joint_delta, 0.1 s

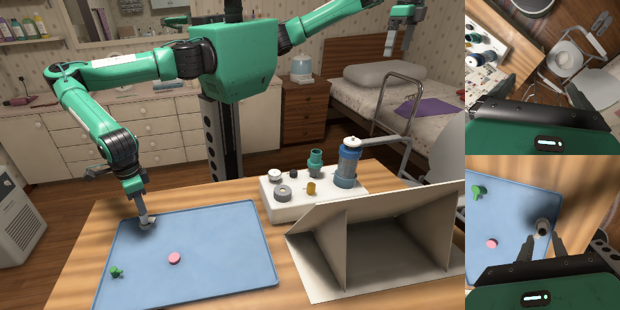R joints 89 108 -107 115 -97 74 105, 318 -611 88, -1 0 -100, -99 13 1, 37. L joints 121 39 -102 91 -66 97 -129, 597 211 414, 0 0 -100, 0 100 0, 110. Torso joints 644. Base. Camera 928 -697 579, -69 49 -53, 62 78 -8

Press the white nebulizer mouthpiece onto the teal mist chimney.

R501499499500500500500500 B500500500
